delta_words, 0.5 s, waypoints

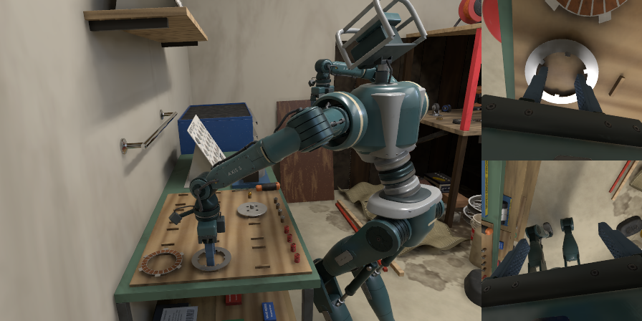R 368 249 1454, 0 100 0, 79 0 62, 110. L -107 509 741, 0 100 -1, -4 1 100, 44. Base. Camera 536, -1 30 95, 100 5 0

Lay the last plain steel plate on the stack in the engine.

L up 2 open 16 B500500500
